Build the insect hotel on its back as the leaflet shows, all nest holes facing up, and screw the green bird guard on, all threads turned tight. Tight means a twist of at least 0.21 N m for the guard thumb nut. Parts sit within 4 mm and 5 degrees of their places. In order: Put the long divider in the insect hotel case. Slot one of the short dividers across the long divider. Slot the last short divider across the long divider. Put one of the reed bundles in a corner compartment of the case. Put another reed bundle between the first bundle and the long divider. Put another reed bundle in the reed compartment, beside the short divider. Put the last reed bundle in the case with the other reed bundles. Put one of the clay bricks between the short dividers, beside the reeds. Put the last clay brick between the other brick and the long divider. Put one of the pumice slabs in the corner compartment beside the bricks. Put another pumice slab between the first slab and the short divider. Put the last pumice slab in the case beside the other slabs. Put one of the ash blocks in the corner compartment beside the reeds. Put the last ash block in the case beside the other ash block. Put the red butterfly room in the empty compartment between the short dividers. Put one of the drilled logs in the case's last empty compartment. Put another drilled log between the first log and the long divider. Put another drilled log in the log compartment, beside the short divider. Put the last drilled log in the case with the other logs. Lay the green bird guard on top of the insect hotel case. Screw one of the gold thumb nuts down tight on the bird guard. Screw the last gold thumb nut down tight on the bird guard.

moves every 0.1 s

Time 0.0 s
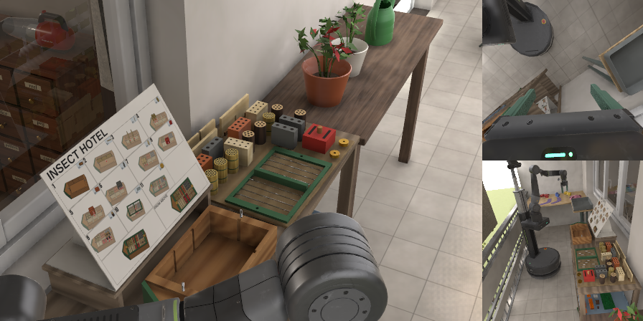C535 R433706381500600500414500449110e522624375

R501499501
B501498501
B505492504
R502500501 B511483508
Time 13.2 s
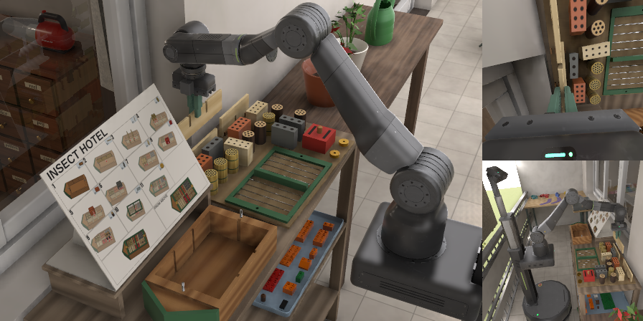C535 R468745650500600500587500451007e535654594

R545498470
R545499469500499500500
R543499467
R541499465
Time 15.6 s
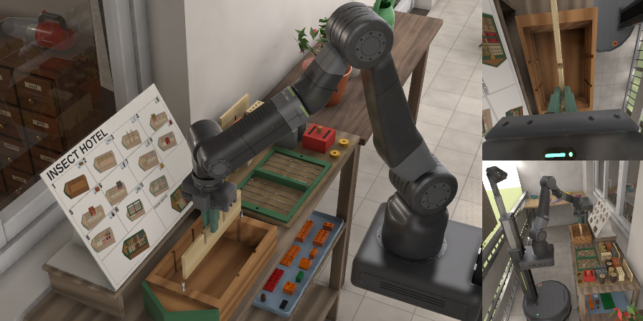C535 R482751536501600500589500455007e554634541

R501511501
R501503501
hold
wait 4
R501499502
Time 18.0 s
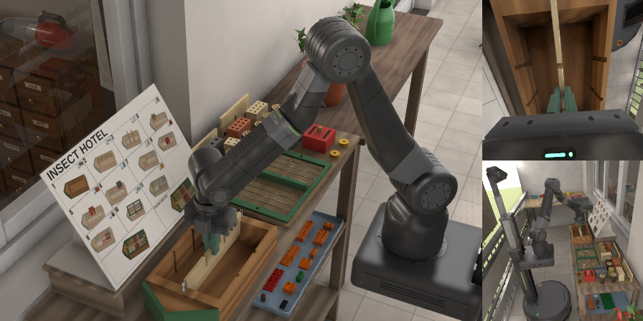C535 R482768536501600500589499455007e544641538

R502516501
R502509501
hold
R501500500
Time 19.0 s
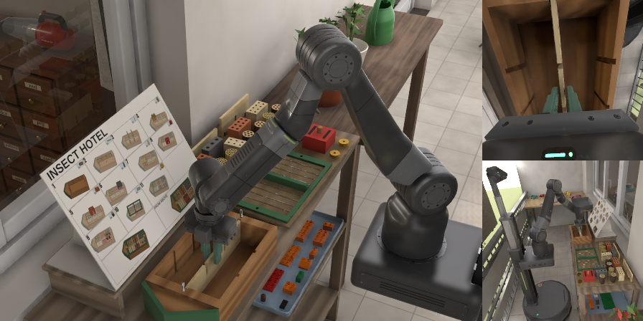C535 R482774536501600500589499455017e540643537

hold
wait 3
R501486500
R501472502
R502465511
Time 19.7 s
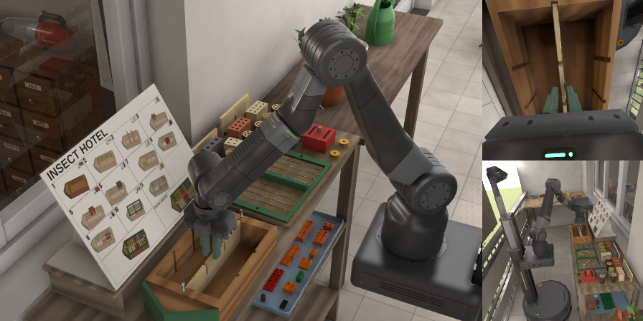C535 R482768536501600500589500455017e544640538

R503466523500500500495
R503479538
R503493549500501501500
R503500553
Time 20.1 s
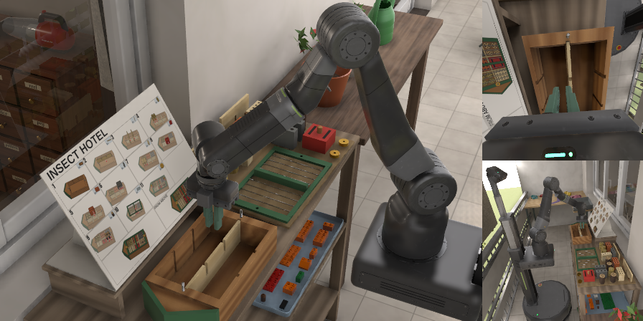C535 R483758552500600500589500454012e550636547

R504499554
R504499554501500501500
R504499553
R503500553
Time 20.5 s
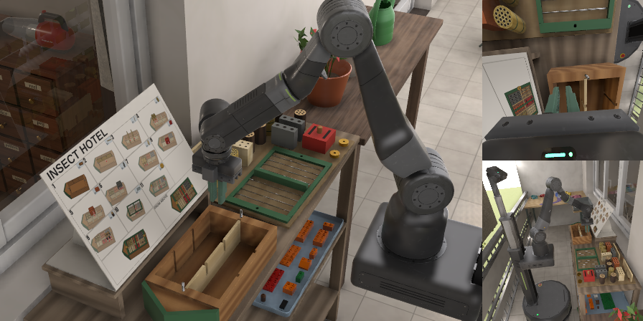C535 R484758575499600500589501454012e549636557

R502500554501501500500
R500499554
R499499553501501501500
R498500552
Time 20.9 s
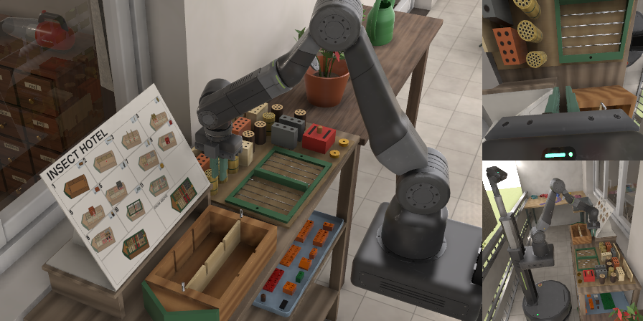C535 R484758599499600500588501453012e547638568

R496499552
R494499553
R493499553501500501500
R492500552
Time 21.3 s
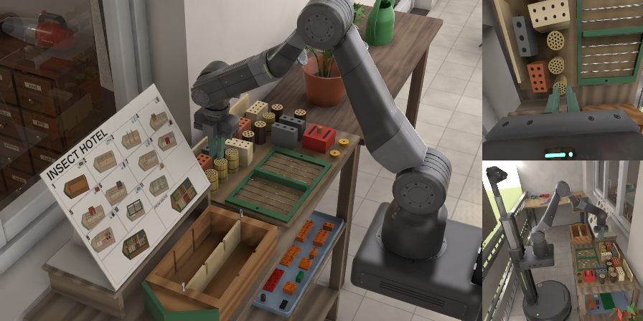C535 R482758623498600501588502453012e543643580

R491500551501501501500
R491499552
R491499552
R491499552
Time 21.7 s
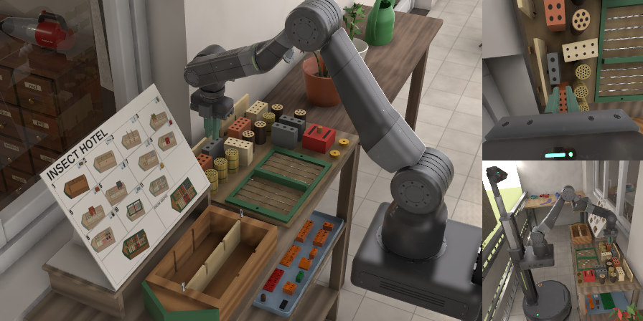C535 R477758646497600501588503452012e538651593

R492501549501501501500
R494509536
R497515521
R499511509
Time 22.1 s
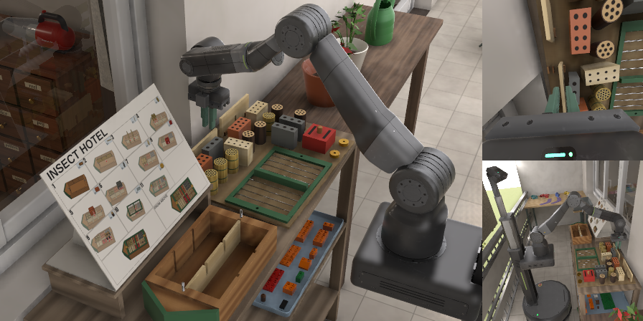C535 R475762663497600501587503451012e534660603

hold
hold
hold
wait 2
R500500498
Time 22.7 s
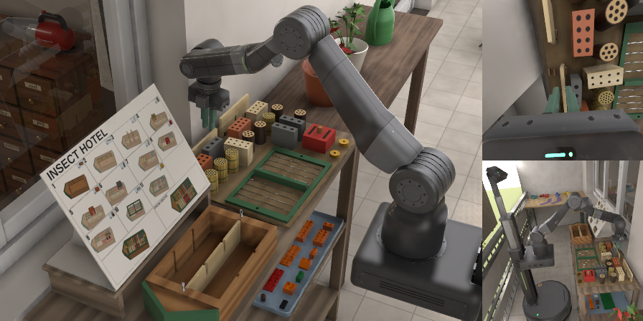C535 R475763663497600502587504451012e533661603

R499499497
R500499498
hold
hold
hold
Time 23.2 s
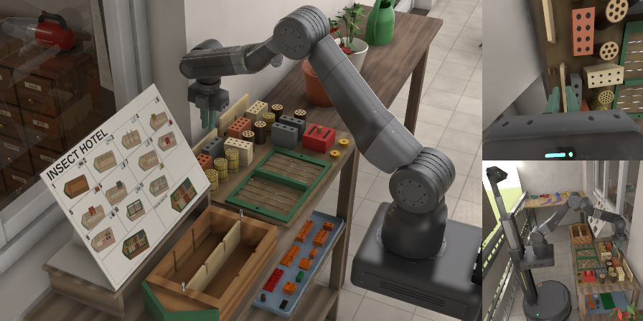C535 R474763663497600502587504451012e533661603

hold
hold
R499506495
R497512492
R498515493
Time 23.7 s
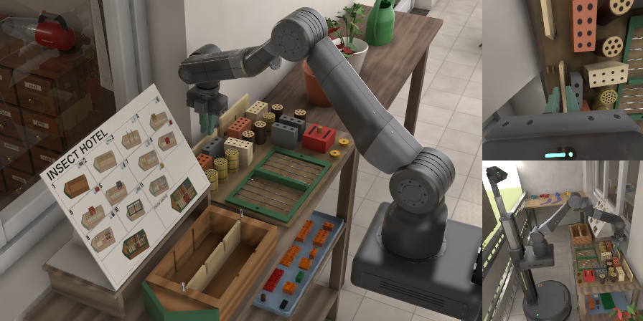C535 R473767661497600502587504451012e532662603

R500515497
R501514499
R501512500
R501507500
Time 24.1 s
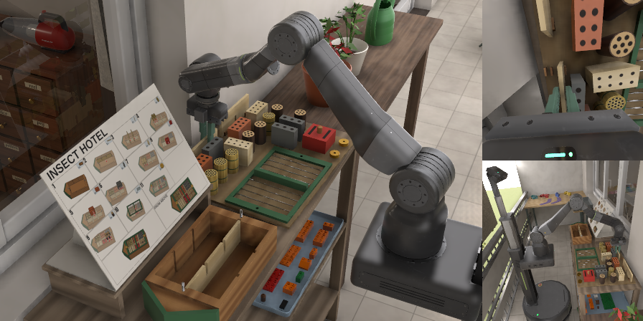C535 R473773661497600502587504451012e530664603

R501502499
hold
R500499499500500500497
hold
hold
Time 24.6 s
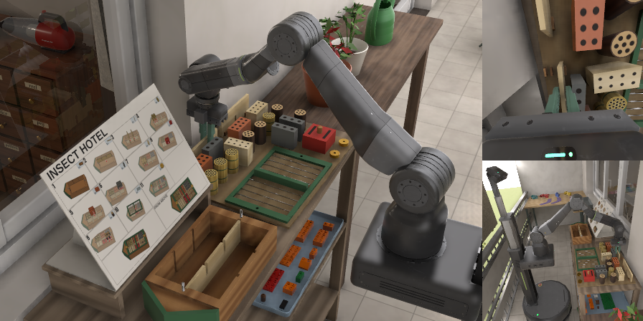C535 R473774661497600502587504451012e530665604

hold
R501499499501500500497
hold
hold
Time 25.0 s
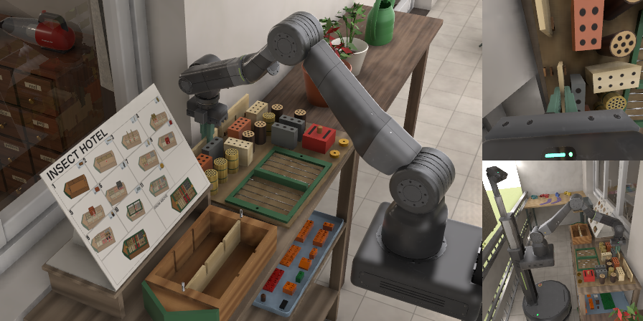C535 R473773660497600502587504451007e530665603

hold
hold
R501485500
R501470500
R500456500
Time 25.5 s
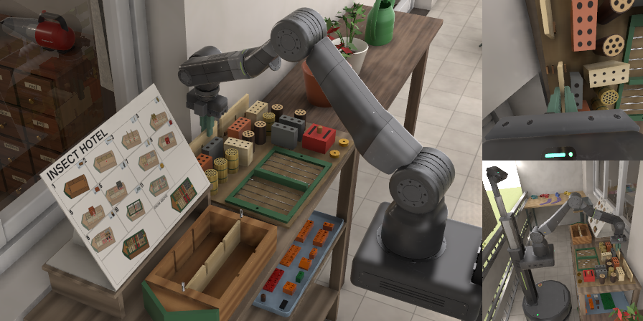C535 R473765661497600502587504451007e532662602

R502450498
R509451492500503500500
R517458484499506500500
R528475474499510500500
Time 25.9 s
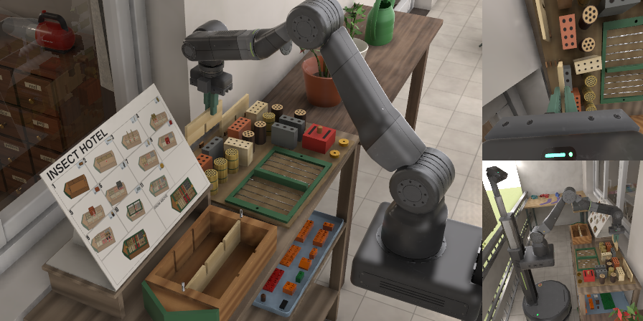C535 R477747657497600502585504447007e540651597

R537491467499514500500
R540498463499515500500
R540499463499515500500
R540499462499515500500
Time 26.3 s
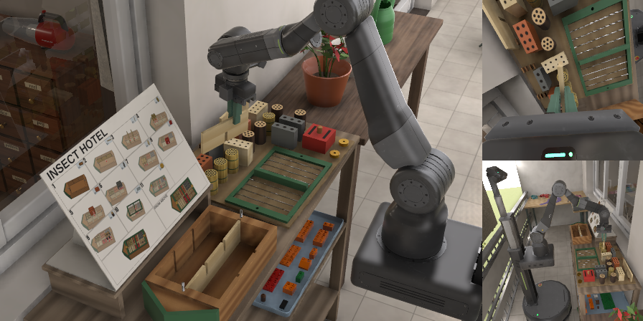C535 R496745640497600502569504428007e553638586

R539499460499515499500
R533499457499516499500
R526499453499517499500
R516499449499517500500
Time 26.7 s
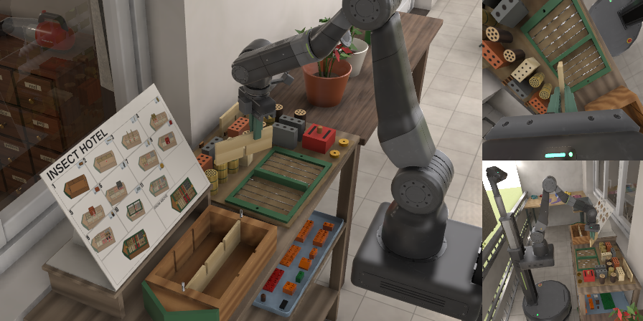C535 R509745620498600502549502413007e565630575

R508499447499517500500
R499500446499516499500
R492500446499516499500
R487499447499515500500
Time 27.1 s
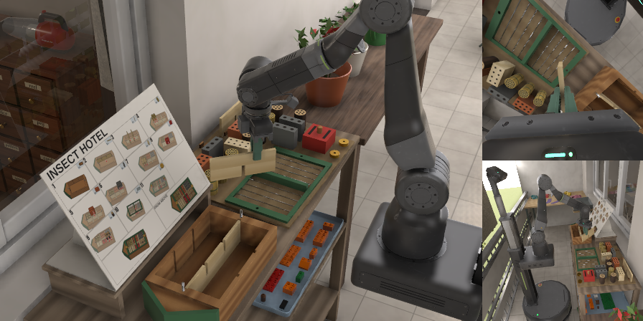C535 R508745600499600502528502404007e571627565

R486499448499515500500
R486500448499515500500
R485499448499515500500
R484499447498515500500
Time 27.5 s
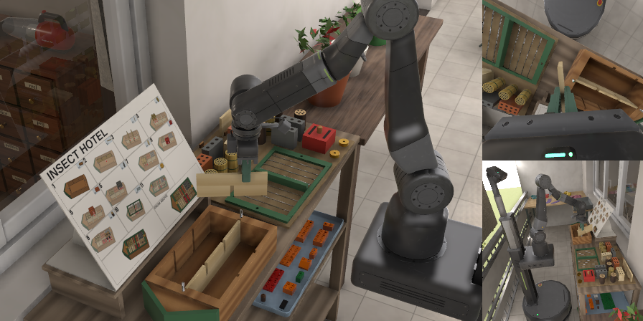C535 R501745577499600502506502400007e570627557

R485499447498515500500
R485500448499515500500
R485499448499514500500
R485499448499514500500
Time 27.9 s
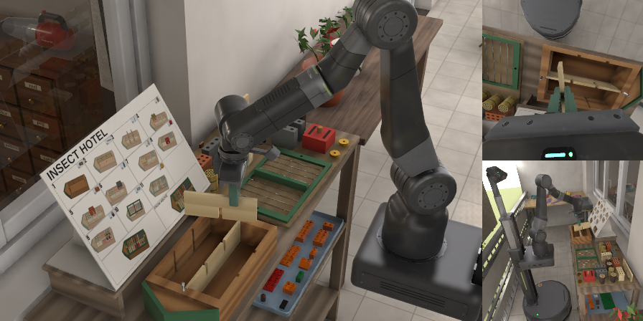C535 R494745551500600501480501402007e567628550

R484499447499515500500
R485500447499515500500
R486501451499514500500
R489507462499511500500
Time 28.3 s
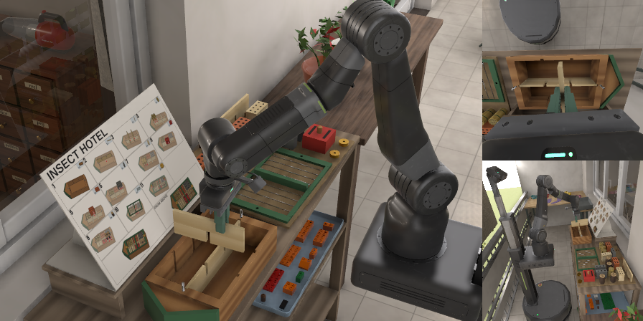C535 R488746529500600501459501409007e562631541

R493515475499507500500
R496519489499503501500
R499519498
R501512501
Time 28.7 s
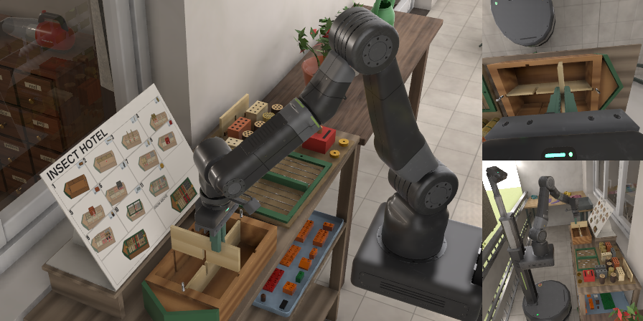C535 R486754524500600500455500411007e556634536

hold
R501499500500500500500
hold
hold
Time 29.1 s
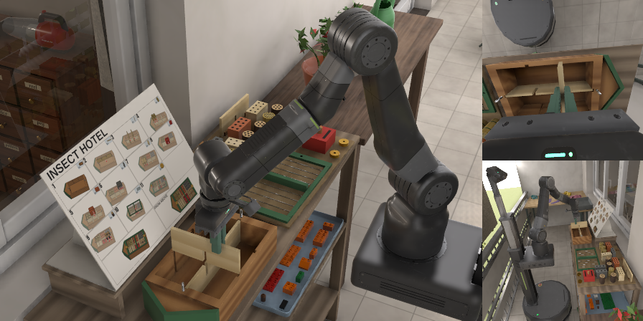C535 R486754524500600500455500411007e555635536

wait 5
R501499502
R501499503
hold
hold
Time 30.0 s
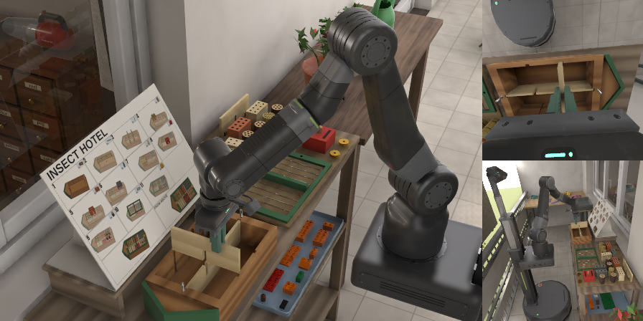C535 R486754525500600500455500411007e555635536

hold
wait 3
R501502501
R500505501
R500506501
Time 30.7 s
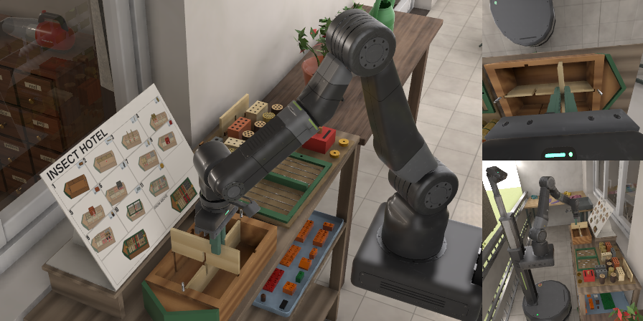C535 R486756525500600500455500411007e554635536

R500506501
R501510501
R501514501
R501515501
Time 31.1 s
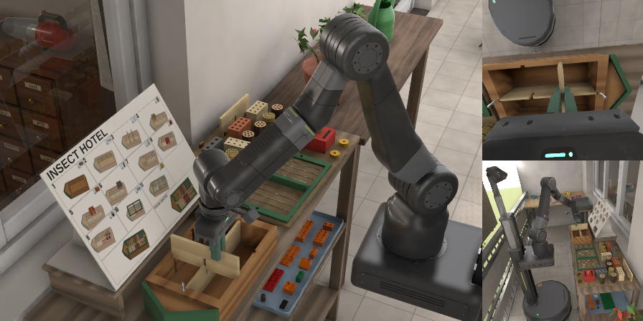C535 R486761525500600500455500411007e551637535

R501514501
R502512501
R502511501
R501513500
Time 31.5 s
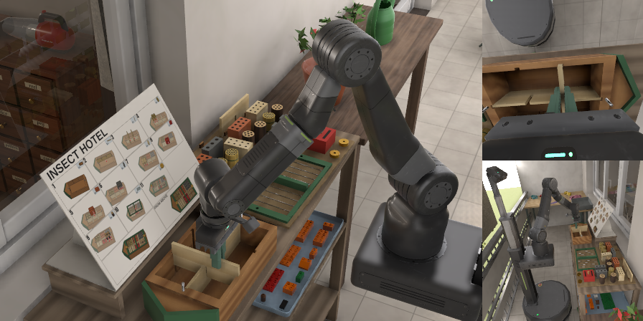C535 R486767525500600500455500411007e548639533

R501515500
R501514501
R501511501
R501507501
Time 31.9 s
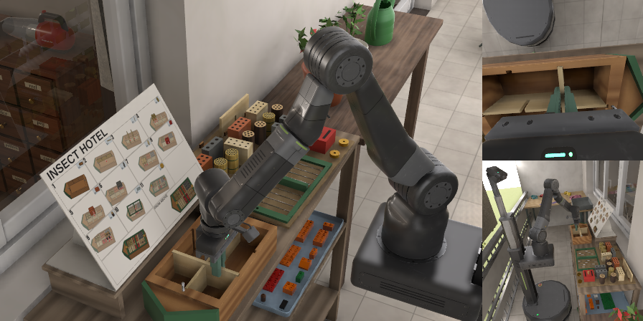C535 R486773525500600500455500411007e544642532

R501504500
hold
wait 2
R501499501500500500510
hold
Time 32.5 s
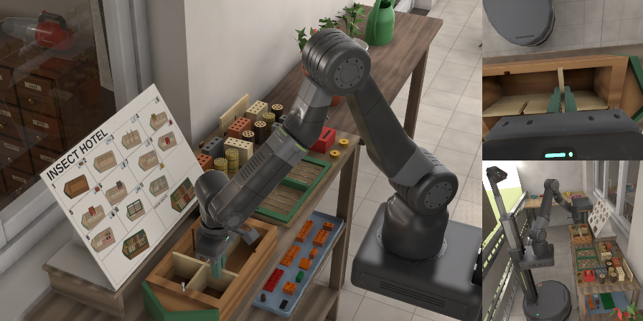C535 R486774525500600500455500411007e543643531

hold
hold
hold
hold
R501486500
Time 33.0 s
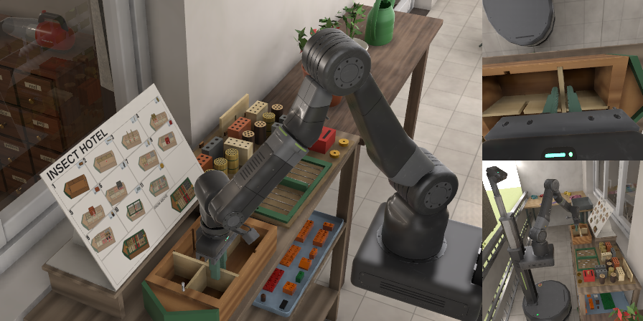C535 R486773525500600500455500411017e543643531

R501473502
R502465511500503500500
R501466521500506501507
R501478536500509501500
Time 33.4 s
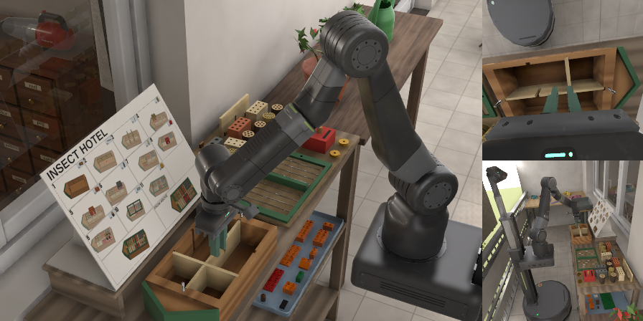C535 R486760530499600500451500413017e551636537

R501493547500512501500
R501499552501514501500
R501500553501515501500
R501499553501514501500
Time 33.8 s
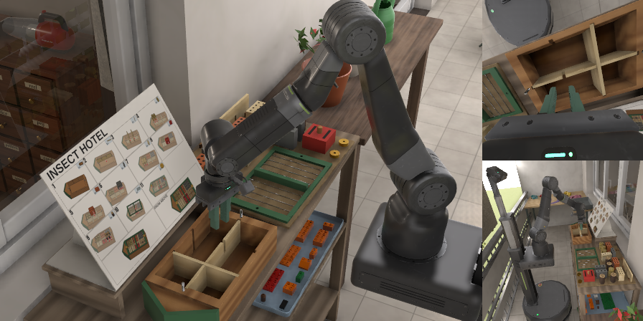C535 R486759554498600501432499426024e552634547

R501499553501514501500
R501499553500514501500
R501500553500514501500
R501500552501514501500
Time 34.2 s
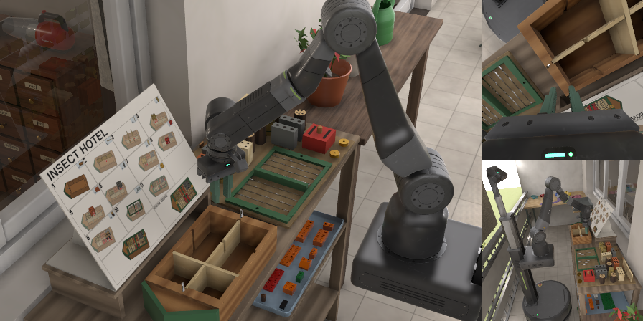C535 R486759575497600501420498440024e551635557

R501499552501514501500
R501499552501514502500
R501500552501514502500
R501499552500514501500
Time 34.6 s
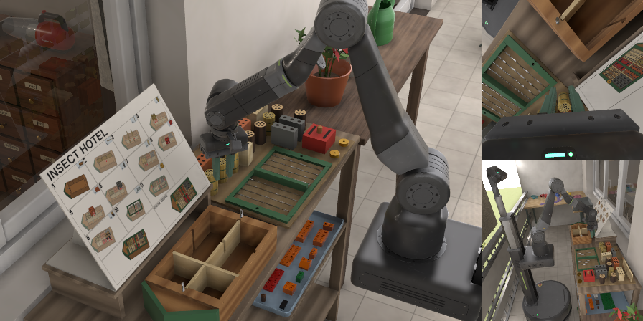C535 R486759601495600502408496461024e549636567

R501499552500514501500
R501500552501515502500
R501499551501515502500
R502499551500514501500
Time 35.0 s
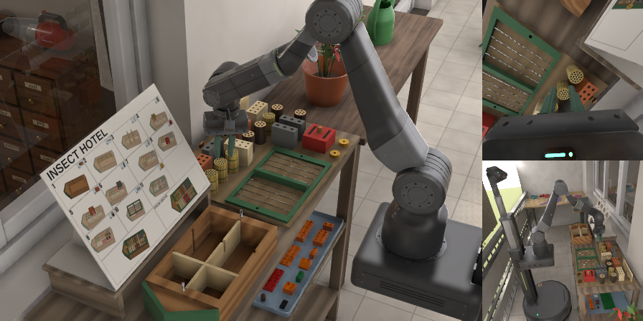C535 R487759624494600503402494483024e547639578

R501499552500514501500
R501500552500514502500
R501499551500514502500
R501499551500514501500
